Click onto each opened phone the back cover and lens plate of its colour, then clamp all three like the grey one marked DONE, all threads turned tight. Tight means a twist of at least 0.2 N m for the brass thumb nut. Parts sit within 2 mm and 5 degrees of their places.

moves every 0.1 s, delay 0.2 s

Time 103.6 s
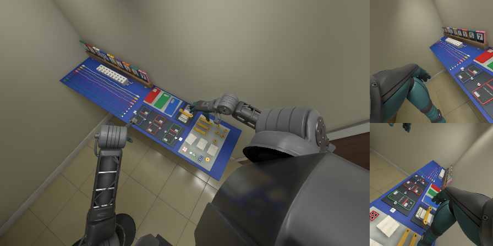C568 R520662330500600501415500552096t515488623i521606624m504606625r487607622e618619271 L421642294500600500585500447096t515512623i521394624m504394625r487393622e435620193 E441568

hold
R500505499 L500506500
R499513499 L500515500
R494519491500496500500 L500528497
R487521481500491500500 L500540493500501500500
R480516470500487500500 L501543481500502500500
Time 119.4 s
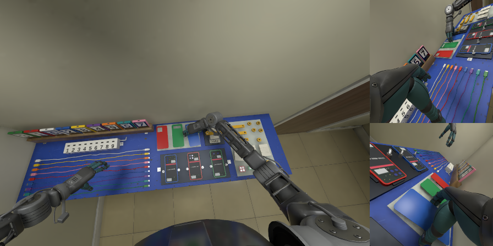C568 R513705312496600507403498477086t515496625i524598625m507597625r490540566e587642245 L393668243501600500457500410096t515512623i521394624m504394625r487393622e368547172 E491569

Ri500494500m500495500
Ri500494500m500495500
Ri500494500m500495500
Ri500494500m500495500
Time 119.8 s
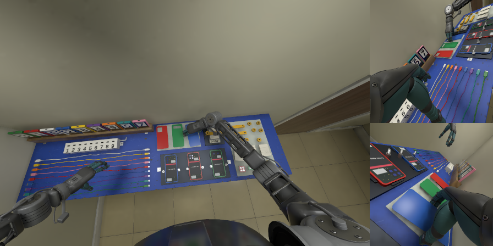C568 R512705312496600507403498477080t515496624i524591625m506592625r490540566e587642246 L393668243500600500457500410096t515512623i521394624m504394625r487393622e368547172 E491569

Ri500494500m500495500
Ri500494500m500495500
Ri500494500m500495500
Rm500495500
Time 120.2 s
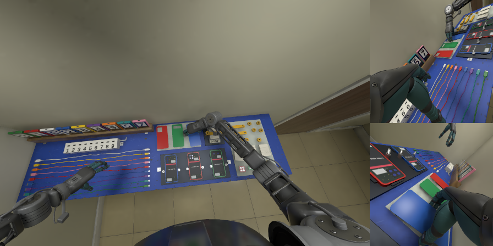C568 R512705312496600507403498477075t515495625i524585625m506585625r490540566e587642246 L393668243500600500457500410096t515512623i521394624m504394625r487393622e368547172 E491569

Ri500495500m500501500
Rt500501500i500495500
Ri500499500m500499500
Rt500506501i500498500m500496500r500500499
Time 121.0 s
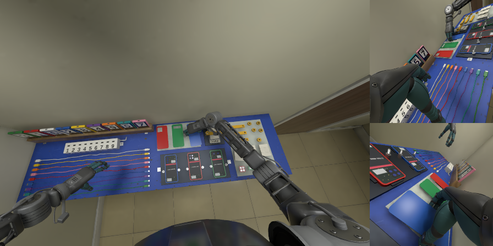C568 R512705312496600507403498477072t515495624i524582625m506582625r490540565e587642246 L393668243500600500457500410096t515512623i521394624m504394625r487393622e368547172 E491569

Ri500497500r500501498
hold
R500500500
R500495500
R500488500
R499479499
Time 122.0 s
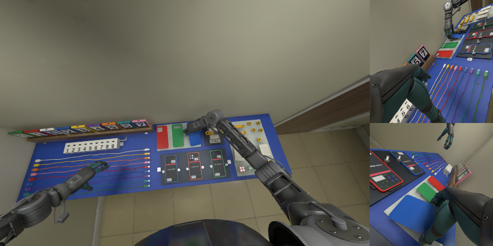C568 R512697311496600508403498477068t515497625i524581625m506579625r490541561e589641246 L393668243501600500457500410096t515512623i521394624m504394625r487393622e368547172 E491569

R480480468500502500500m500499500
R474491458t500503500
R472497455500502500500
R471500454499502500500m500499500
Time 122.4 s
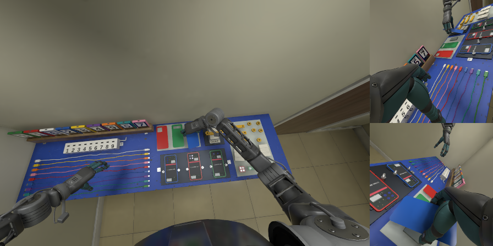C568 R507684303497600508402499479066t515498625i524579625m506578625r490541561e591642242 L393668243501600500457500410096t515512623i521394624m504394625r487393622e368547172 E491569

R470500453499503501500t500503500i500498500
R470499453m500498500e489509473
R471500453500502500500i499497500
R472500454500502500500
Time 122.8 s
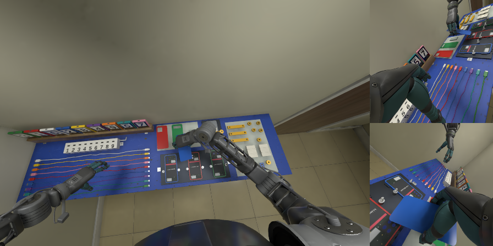C568 R495683284497600508402498483064t515499625i524579625m506577625r490541561e589645233 L393668243500600500457500410096t515512623i521394624m504394625r487393622e368547172 E491569

R474503457500502500500t501504501i499496500
R478514464500502500500i500497500
R483524474
R491526485
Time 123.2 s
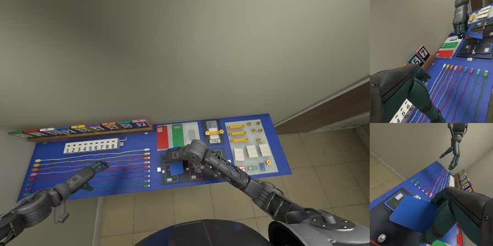C568 R483683265497600508401498486063t515499625i523578625m506576625r490541561e584648223 L393668243500600500457500410096t515512623i521394624m504394625r487393622e368547172 E491569

R497520493
R499511498
hold
hold
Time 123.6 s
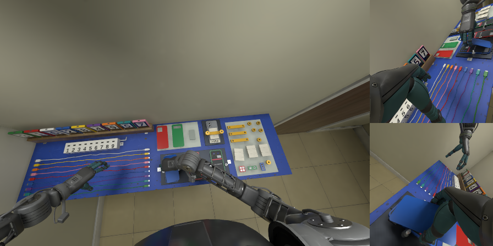C568 R479693257497600508401498487063t515500625i524578625m506576625r490541561e582649217 L393668243500600500457500410096t515512623i521394624m504394625r487393622e368547172 E491569

hold
R500497501499501500500
R500495502497502500500
R499495502495502499500
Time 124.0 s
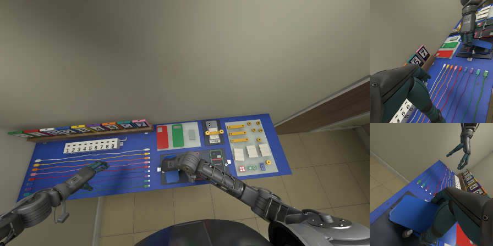C568 R479694257497600508401498487063t515500625i524578625m506576625r490541561e582649217 L393668243500600500457500410096t515512623i521394624m504394625r487393622e368547172 E491569

R499498503493503499500
R498499504492503499500
R499500503492503499500
R499500503492503499500e490502501
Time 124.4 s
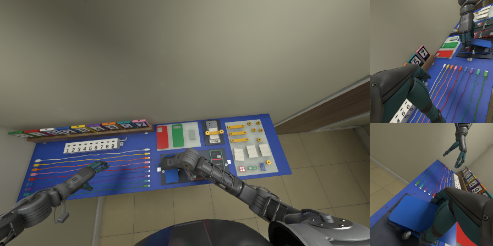C568 R478692258498600500400498491063t515500625i524578625m506576625r490541561e580649218 L393668243500600500457500410096t515512623i521394624m504394625r487393622e368547172 E491569

R499500503492504498500
R498500502492504498500e493501506
R498500503492503498500
R499501503493503499500e499499513
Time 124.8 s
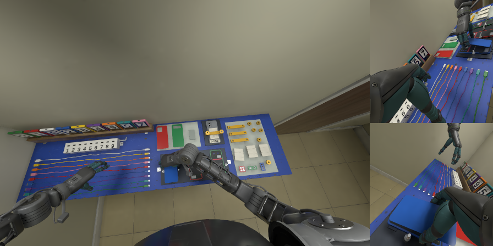C568 R478692258500599488400500496063t515500625i524578625m506576625r490541561e577650219 L393668243500600500457500410096t515512623i521394624m504394625r487393622e368547172 E491569

R499500503494503499500
Re502499508
hold
hold
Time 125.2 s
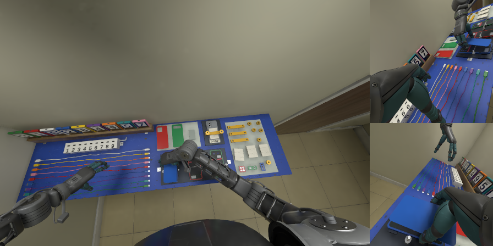C568 R477692259501598479400501500063t515500625i524578625m506576625r490541561e576650224 L393668243501600500457500410096t515512623i521394624m504394625r487393622e368547172 E491569

hold
R500506502
R500512504
R500517503
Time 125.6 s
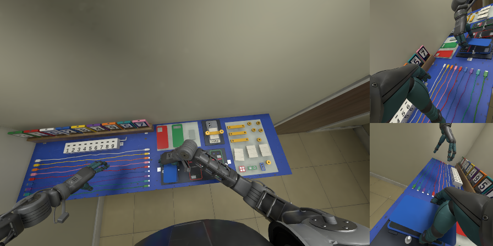C568 R477692259501598479400501500063t515500625i524578625m506576625r490541561e576650225 L393668243500600500457500410096t515512623i521394624m504394625r487393622e368547172 E491569

R499519500
R500517498
R500513497
R500510498
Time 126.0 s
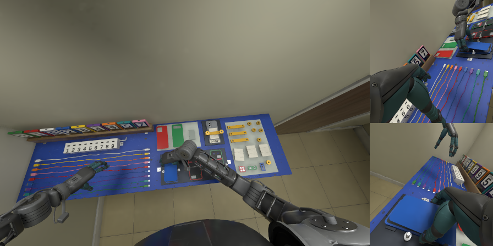C568 R477700260501598479400502500063t515500625i524578625m506576625r490541561e576650225 L393668243500600500457500410096t515512623i521394624m504394625r487393622e368547172 E491569

R501510497t500503500i500498500
Rt500501500i500499500
Rt500499500i500501500m500504502
R504508498t500497500i500503500m500507502
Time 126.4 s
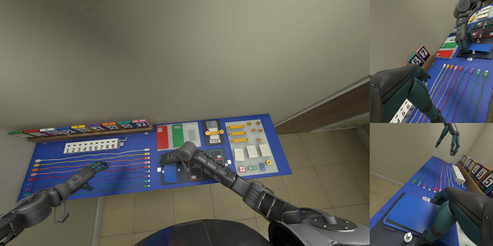C568 R476702260500598479400500500061t515499625i524578625m506572623r490541561e575650224 L393668243500600500457500410096t515512623i521394624m504394625r487393622e368547172 E491569

Rt500495500i500505500m500509503
Rt500491498i500522499m500529502r500499502
Ri500518500m499533502r500499504
Rt500497499m499537501
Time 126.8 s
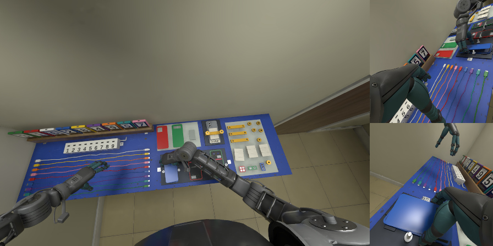C568 R476702260499598479400500500068t515495625i524582626m506574622r490541561e576650224 L393668243500600500457500410096t515512623i521394624m504394625r487393622e368547172 E491569

Rt500503501m499533500r500500503
Rt500505501m500506500
R500499500m500496502
R500492500m501488502
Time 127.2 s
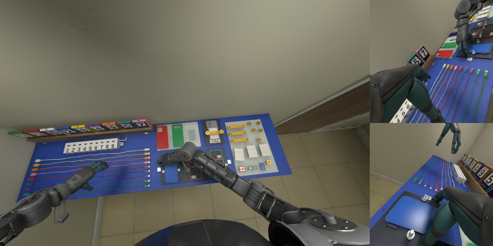C568 R477704259501598479400501500096t515492624i524599625m506613623r490540565e576650224 L393668243500600500457500410096t515512623i521394624m504394625r487393622e368547172 E491569

R500486501501499501500m501490501
R502486505503499505500m500493501
R502490508504499509500
R503492511506498512500
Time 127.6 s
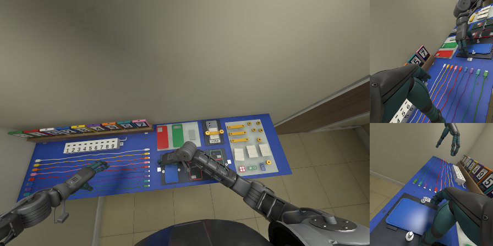C568 R477700260500598480400500499091t515495624i524599625m507601625r490540566e576650224 L393668243500600500457500410096t515512623i521394624m504394625r487393622e368547172 E491569

R503492513508497514500
R503492514509497515500
R503493512509497514500
R502494510507498511500
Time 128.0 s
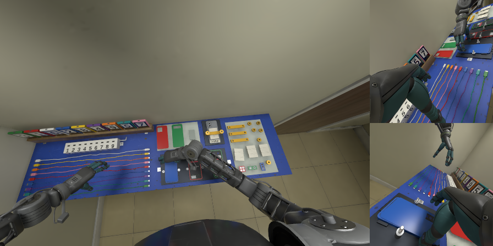C568 R478696265483598489402482495090t515494624i524599625m506600626r490540566e582649223 L393668243501600500457500410096t515512623i521394624m504394625r487393622e368547172 E491569

R501496506504499507500
R501499503
R500500501501500501500
hold
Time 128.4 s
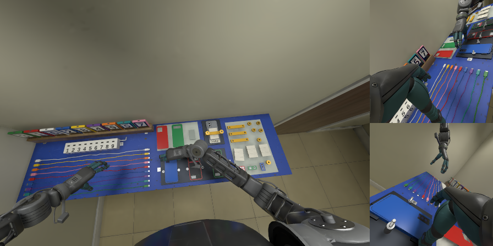C568 R478694268470595497405469490090t515495624i524599625m506600626r490540566e586648223 L393668243501600500457500410096t515512623i521394624m504394625r487393622e368547172 E491569

hold
R500500499
hold
R500500499
R500500499
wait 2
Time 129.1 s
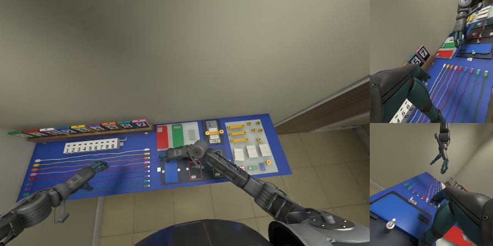C568 R478694269469595497405469490090t515495624i524599625m506600626r490540566e587648223 L393668243500600500457500410096t515512623i521394624m504394625r487393622e368547172 E491569

hold
Rt505503501i500503499
Rt531520501i500512496m500509499r500499507
Rt555549489i502531484m500523497r499508534
Rt553574469i503538475m499541487r495549554
Rt520584454i502528479m498544477r493594532
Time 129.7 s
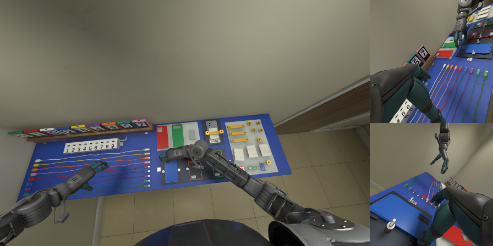C568 R478694268469595497405469490088t523499625i524603624m506601626r490540567e587648223 L393668243500600500457500410096t515512623i521394624m504394625r487393622e368547172 E491569

Rt489566459m498525484r494596498
Rt480538475i500506493m499510491r496561477
Rt492512491i499500500m500500499
Rt496497503i493479518m499483511r500497502
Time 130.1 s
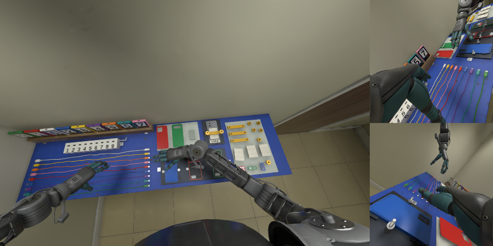C568 R478694268469595497405469490042t571588585i527640601m504648607r483623615e587648223 L393668243500600500457500410096t515512623i521394624m504394625r487393622e368547172 E491569

Rt494480512i490444530m499430517r503450522
Rt482466512i492418524m501401485r506408502
Rt470456503i497429509m503418458r507409464
Rt470461494m503461454r505445451
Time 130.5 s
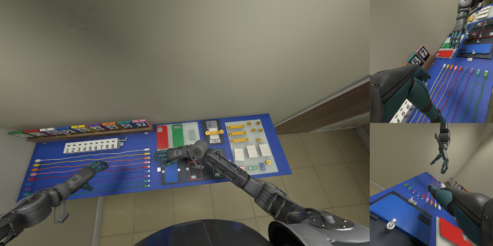C568 R478694268469595497405469490013t558595582i520621617m503626620r483631610e587648223 L393668243500600500457500410096t515512623i521394624m504394625r487393622e368547172 E491569

Ri501485497r502484466
Rt491489498i500495499m500499492
Rt496497497i501495499r500500494
R500500501500500499500t498498499i500498499r500501495
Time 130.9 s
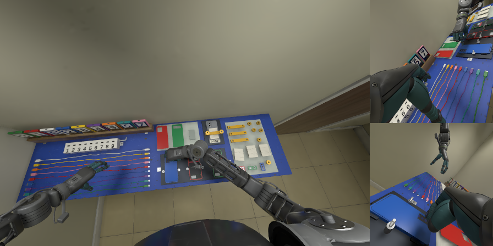C568 R478694268469595497405469490000t526548583i517552626m506544577r490540573e587648223 L393668243500600500457500410096t515512623i521394624m504394625r487393622e368547172 E491569

R499500504500500496500i500498499
R497500508500499493500t499499499
R495500513501499489500i500502501
R495500516501500486500i500502501
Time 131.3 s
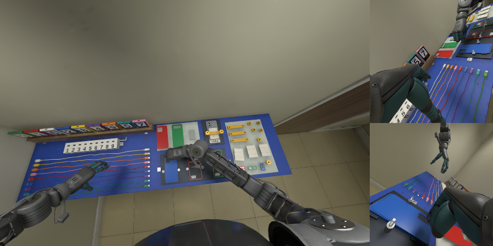C568 R478694269471596497405471490000t522544581i517547624m506544574r490540567e586648224 L393668243501600500457500410096t515512623i521394624m504394625r487393622e368547172 E491569

R495499518502500485500
R495501516502499487500e479500518
R496505513501500490500
R498510507500500493500
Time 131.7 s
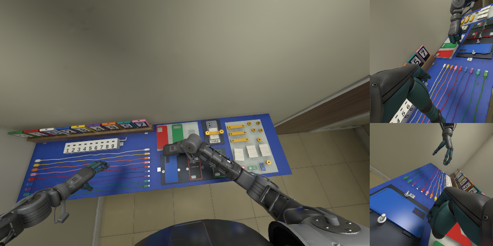C568 R476694275489599499401489489000t522544580i518548625m506544574r490540566e579648232 L393668243500600500457500410096t515512623i521394624m504394625r487393622e368547172 E491569

R500516502
R500518500
R500517498
R500511499
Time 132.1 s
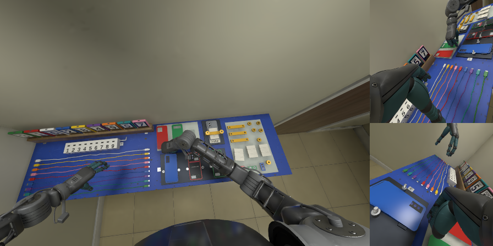C568 R476698279500600499401500489000t522544580i518548625m506544574r490540566e574648235 L393668243500600500457500410096t515512623i521394624m504394625r487393622e368547172 E491569

R500506498
R500501498
R500500497
R501500498
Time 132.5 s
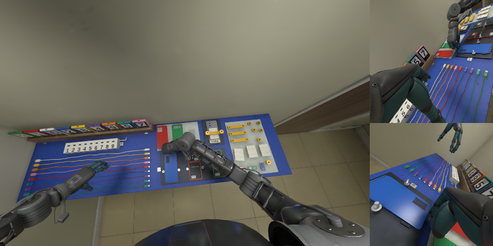C568 R476703278500600499401500489000t522544580i518548625m506544574r490540566e573648235 L393668243500600500457500410096t515512623i521394624m504394625r487393622e368547172 E491569

R501500497
hold
R500500496i500499500
hold
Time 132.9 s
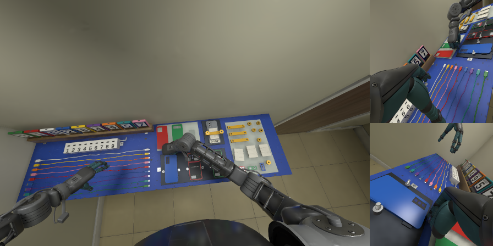C568 R476703277500600500401500489000t522544580i517549625m506544574r490540566e574648234 L393668243500600500457500410096t515512623i521394624m504394625r487393622e368547172 E491569

R500499499
R500492501
R500482501
R500478500500500501500
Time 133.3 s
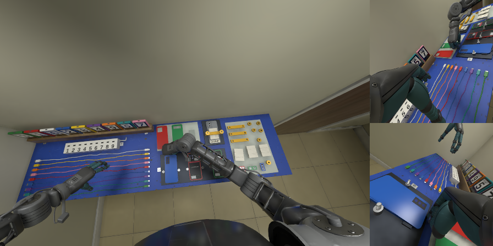C568 R476703277500600500401500489000t522544580i517548625m506544574r490540566e574648234 L393668243500600500457500410096t515512623i521394624m504394625r487393622e368547172 E491569

R501481497500500504500
R502488491499500508500
R504496486498500512500
R505500484498500514500
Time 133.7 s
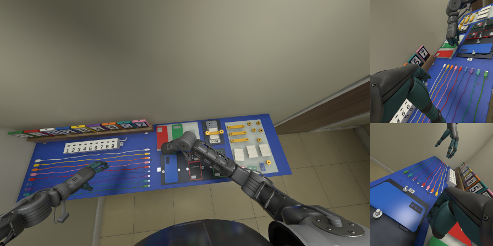C568 R476695277497600500401497489000t522544580i518547624m506544574r490540566e576648234 L393668243500600500457500410096t515512623i521394624m504394625r487393622e368547172 E491569

R505501484498500515500
R504500487499500513500
R503501491499501510500
R501500495499501506500
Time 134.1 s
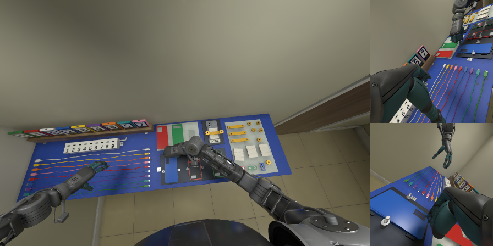C568 R477694271479598497403478489000t522544580i518547624m506544574r490540566e583648227 L393668243501600500457500410096t515512623i521394624m504394625r487393622e368547172 E491569

hold
R500500500
hold
hold
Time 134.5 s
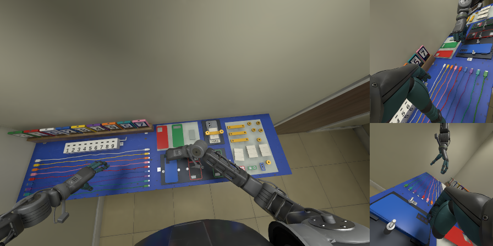C568 R477694268469595496405469490000t522544580i518547624m506544574r490540566e587648223 L393668243500600500457500410096t515512623i521394624m504394625r487393622e368547172 E491569

hold
hold
hold
R499500500
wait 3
R502507497
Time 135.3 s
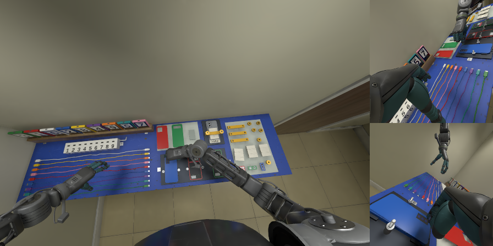C568 R477694268469595496405469490000t522544580i518547624m506544574r490540566e586648223 L393668243500600500457500410096t515512623i521394624m504394625r487393622e368547172 E491569

R503513495
R504516493501499500500e500500492
R503515494
R502513496
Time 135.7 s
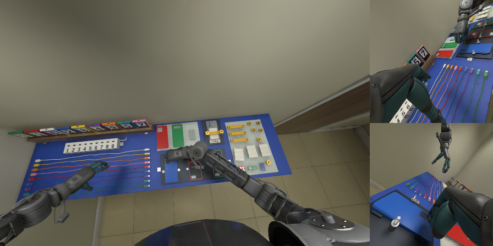C568 R478698267469595496405469490000t522544580i518547624m506544574r490540566e587648223 L393668243501600500457500410096t515512623i521394624m504394625r487393622e368547172 E491569

R501509499
R498505500
R497503500
R500503500
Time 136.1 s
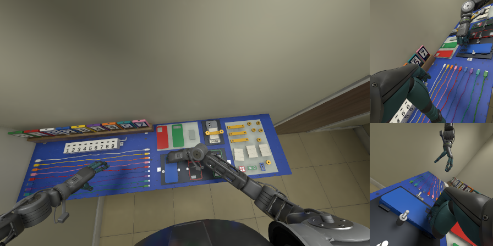C568 R479702266469595497406469489000t522544580i518546624m506544574r490540566e586648221 L393669243500600500457500410096t515512623i521394624m504394625r487393622e368547172 E491569

R504503500
R503503500i499503501
R501503499i499503501 L500500500
R499503497
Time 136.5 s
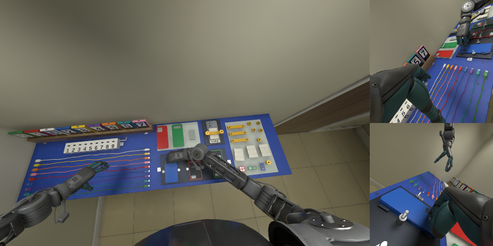C568 R479702266469595497406469489000t521544580i517547624m506544574r490540566e586648221 L393669243500600500457500410096t515512623i521394624m504394625r487393622e368547172 E491569

R499504494
R500505491
R501506490
R501509491
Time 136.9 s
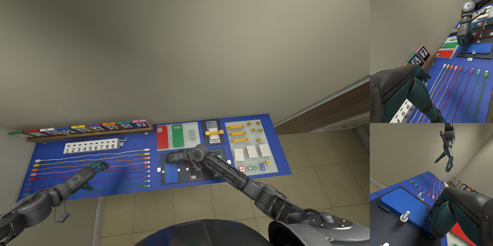C568 R478702265469595497406469489000t522544580i517548625m506544574r490540566e587648220 L393669243500600500457500410096t515512623i521394624m504394625r487393622e368547172 E491569

R501512492
R501516493i500499500
R502519493
R502519493
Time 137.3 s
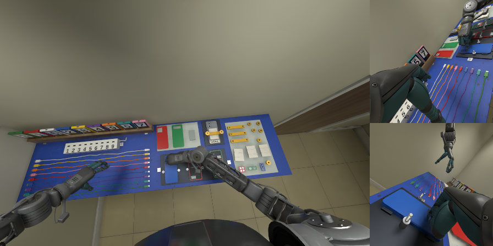C568 R478703263468595498406468489000t522544580i517549625m506544574r490540566e587648219 L393669243501600500457501410096t515512623i521394624m504394625r487393622e368547172 E491569

hold
R503513493
R503506493
R502498494i500499500
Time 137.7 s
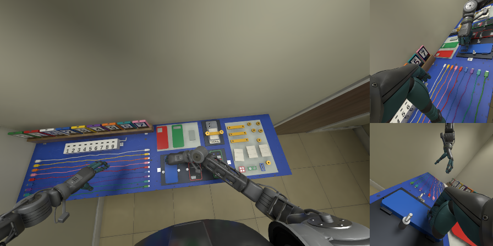C568 R478703263467594497406467489000t522544580i517548625m506544574r490540566e587648219 L393669243501600500457501410096t515512623i521394624m504394625r487393622e368547172 E491569

R500490498
R498483508i500497499
R498482516i500499500
R497486516
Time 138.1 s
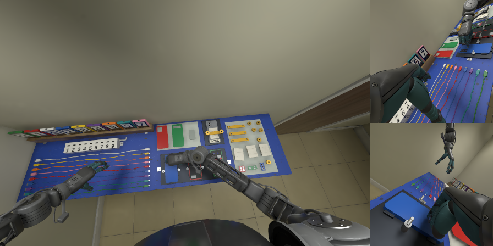C569 R482697260469595497406469489000t522544580i517548624m506544574r490540566e591645216 L397666241501600500456500410096t515512623i521394624m504394625r487393622e371544171 E491569

R498490512i500501500
R499494506
R500498502
hold
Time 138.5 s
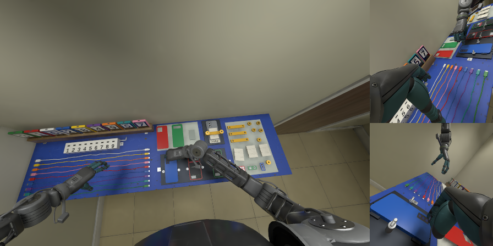C568 R478694268469595497406469489000t522544580i517547624m506544574r490540566e587648223 L393668243500600500457500410096t515512623i521394624m504394625r487393622e368547172 E491569

hold
Ri500498500
Rt499500508i499507502m500500504
Rt497492529i500527505m499504522
Rt495468543i503546503m499526543
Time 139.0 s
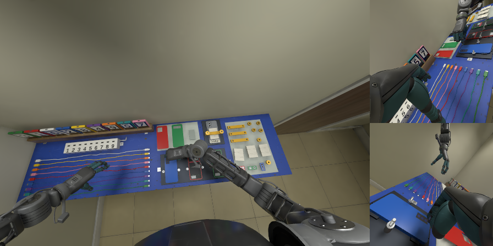C568 R478694268469595497406469489000t521544580i517548624m506544575r490540566e587648223 L393669243500600500457500410096t515512623i521394624m504394625r487393622e368547172 E491569

Rt495449535i506548499m500551545
Rt497454516m501553528
Rt498471500i504516496m501539508
Rt499488498i502507498m501519500
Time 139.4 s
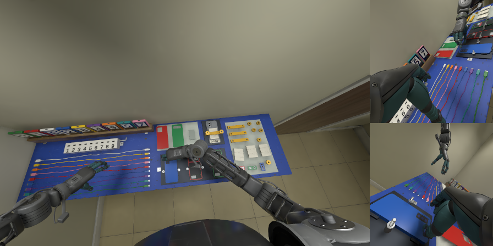C568 R478694268469595497406469489064t516508625i521595627m505577623r490540566e587648223 L393669243500600500457500410096t515512623i521394624m504394625r487393622e368547172 E491569

hold
hold
R498493503500500499500t500499500
R496486509501500498500t500507501i500495501m500495500
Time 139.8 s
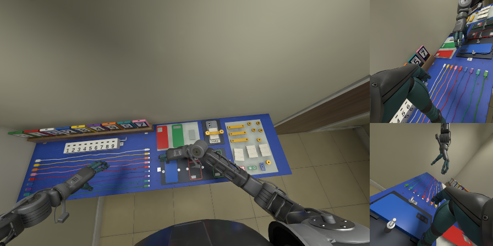C568 R478694268469595497406469489096t515488623i523605625m506606625r490540566e587648223 L393669243500600500457500410096t515512623i521394624m504394625r487393622e368547172 E491569

R491483520502500496500
R486487530503500494500i500494501m500495500e477502524
R481492540503499492500t500502501i500499500m500499500e468501533
R478497545504499490500t500508502i500496501m500496500r500500499e468494546
